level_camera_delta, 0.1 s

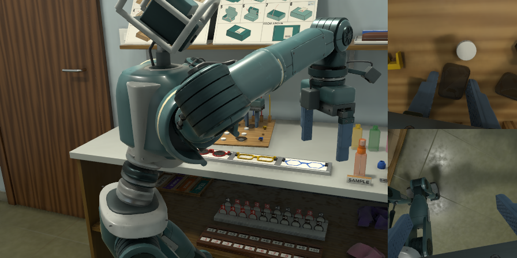R 241 278 720, 0 100 0, 27 0 -96, 110. L 239 544 1698, 3 100 5, -85 0 53, 37. Base. Camera 1365, -1 31 95, 100 5 0

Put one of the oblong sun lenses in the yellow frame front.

R500500500 L500500500500500500492 B500500500
